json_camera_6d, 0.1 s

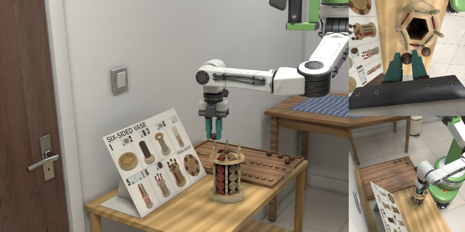R 137 66 1643, 4 96 28, 94 6 -33, 23. Base. Camera 774, -3 -96 -28
{"arm": {"position": [0.137, 0.066, 1.643], "rotation": [0.336, -0.275, 0.901, 0.941, 0.062, -0.332], "gripper": 0.023}, "base": [0.000, 0.000, 0.000]}

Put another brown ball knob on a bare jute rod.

{"arm": {"position": [0.137, 0.071, 1.645], "rotation": [0.336, -0.275, 0.901, 0.941, 0.062, -0.332], "gripper": 0.021}, "base": [0.000, 0.000, 0.000]}
